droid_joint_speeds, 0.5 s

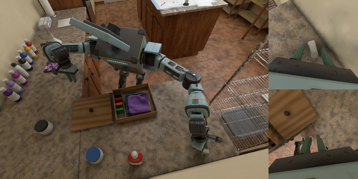R joints 143 49 -79 115 108 -105 60, 441 -221 1094, 16 0 -99, 16 -99 2, 22. L joints 126 67 -92 63 64 -78 69, 585 687 947, 23 45 -86, 93 -35 7, 55. Torso joints 360. Base. Camera 825 398 1763, -53 -23 -82, -32 95 -5

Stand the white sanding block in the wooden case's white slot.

[0.00, 0.00, 0.00, 0.00, 0.00, 0.00, 0.00, 0.80, 0.00, 0.00, 0.00, 0.00, 0.00, 0.00, 0.00, 0.58, 0.000, 0.000, 0.000, 0.000]
